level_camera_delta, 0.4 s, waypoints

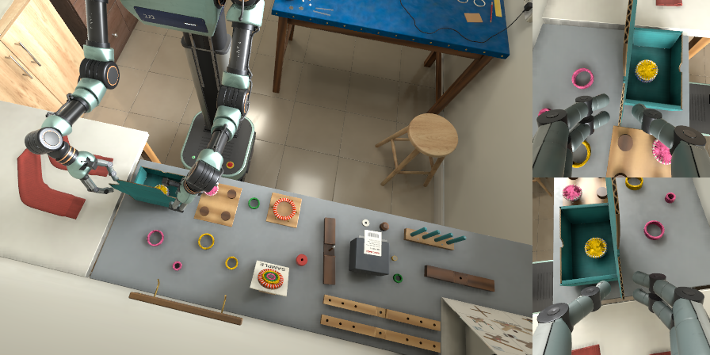R -497 983 375, 46 86 -21, -30 -7 -95, 26, tips 0 -21 146, 12 21 147, -12 21 147. L -266 983 323, -51 86 1, 13 6 99, 26, tips 0 22 145, 12 -22 146, -12 -21 147. Base. Camera 1131, 3 92 38, 100 -3 0

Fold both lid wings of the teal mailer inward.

R505510497500500500485t500508500i500492500m500492500 L494510499500500500486t500492500i500506500m500508500
